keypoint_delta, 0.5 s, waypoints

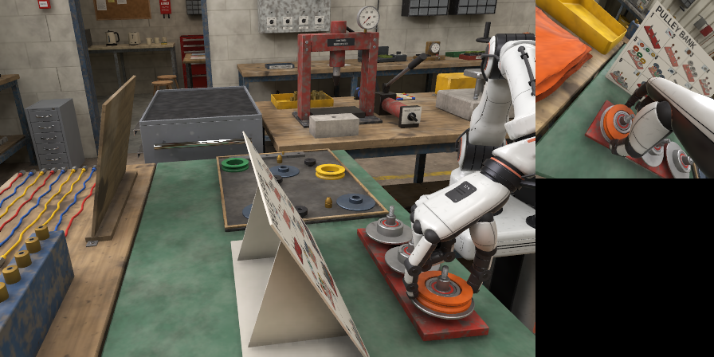R 286 439 587, 0 100 1, -99 0 -11, 56, tips 21 14 177, 21 119 178, 9 64 89, -15 61 79, -31 60 72. Base. Camera 501, -1 37 93, 100 3 0

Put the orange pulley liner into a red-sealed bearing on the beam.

R499500500508501500494501499t500494500i500506500m500500501r500500501l500499501 B500500500
